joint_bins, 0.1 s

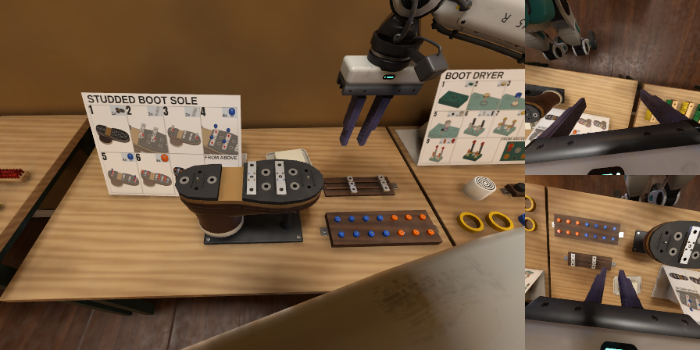R joints 97 66 -87 109 -83 99 -119, 421 -324 976, 0 0 -100, 29 96 0, 28. L joints -10 119 26 108 122 -93 29, 365 381 1088, 0 0 -100, 0 100 0, 128. Torso joints 342. Base. Head -18 52. Camera 141 -23 1304, 59 -19 -79, -31 -95 0

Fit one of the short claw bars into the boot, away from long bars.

121 133 126 123 122 121 117 55 128 128 128 128 128 128 128 255 128 128 128 128 128 128
